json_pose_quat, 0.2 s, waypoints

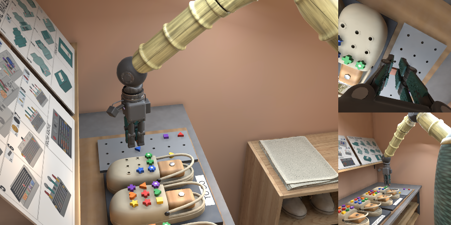R 820 -373 114, 1 1 -100, 39 -92 0, 16. Camera 657 692 870, 4 -85 -52, -100 -5 0
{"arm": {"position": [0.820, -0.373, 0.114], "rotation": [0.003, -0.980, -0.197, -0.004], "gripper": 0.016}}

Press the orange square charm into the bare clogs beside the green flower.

{"arm": {"position": [0.819, -0.344, 0.145], "rotation": [0.003, -0.987, -0.162, 0.000], "gripper": 0.010}}
